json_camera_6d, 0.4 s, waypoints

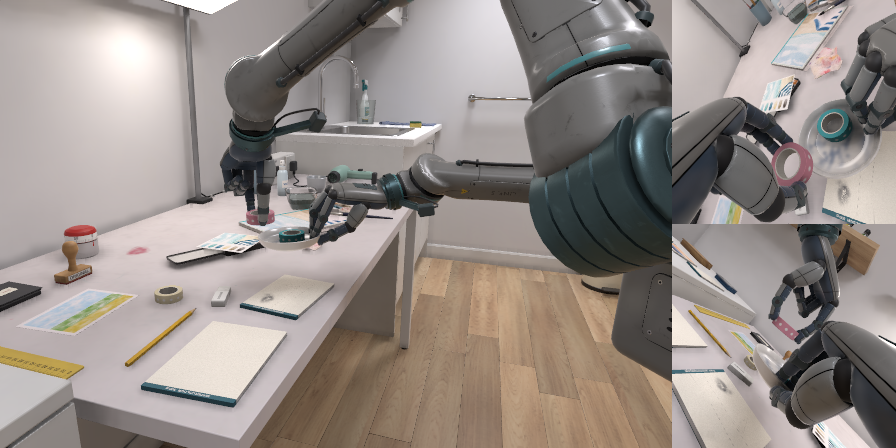R -29 22 811, -59 79 15, -79 -53 -32, 0, tips 16 43 120, 20 57 122, 4 54 123, -12 57 119, -28 54 107. L -124 -18 757, 0 97 26, 32 24 -92, 39, tips 15 -22 122, 24 -76 123, 6 -75 123, -8 -28 65, -17 -31 57. Camera 340, 1 -96 -27
{"right": {"position": [-0.029, 0.022, 0.811], "rotation": [0.174, 0.305, -0.936, -0.787, -0.529, -0.319], "gripper": 0.000, "thumb": [0.016, 0.043, 0.120], "index": [0.020, 0.057, 0.122], "middle": [0.004, 0.054, 0.123], "ring": [-0.012, 0.057, 0.119], "little": [-0.028, 0.054, 0.107]}, "left": {"position": [-0.124, -0.018, 0.757], "rotation": [0.947, -0.080, 0.310, 0.320, 0.243, -0.916], "gripper": 0.039, "thumb": [0.015, -0.022, 0.122], "index": [0.024, -0.076, 0.123], "middle": [0.006, -0.075, 0.123], "ring": [-0.008, -0.028, 0.065], "little": [-0.017, -0.031, 0.057]}}

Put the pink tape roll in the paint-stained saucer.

{"right": {"position": [-0.028, 0.021, 0.811], "rotation": [0.174, 0.306, -0.936, -0.785, -0.531, -0.320], "gripper": 0.000, "thumb": [0.015, 0.063, 0.110], "index": [0.020, 0.045, 0.118], "middle": [0.005, 0.046, 0.119], "ring": [-0.012, 0.055, 0.118], "little": [-0.028, 0.054, 0.107]}, "left": {"position": [-0.090, -0.011, 0.772], "rotation": [0.947, -0.081, 0.310, 0.320, 0.275, -0.906], "gripper": 0.024, "thumb": [0.017, -0.034, 0.119], "index": [0.023, -0.071, 0.123], "middle": [0.006, -0.069, 0.122], "ring": [-0.008, -0.029, 0.063], "little": [-0.017, -0.031, 0.057]}}
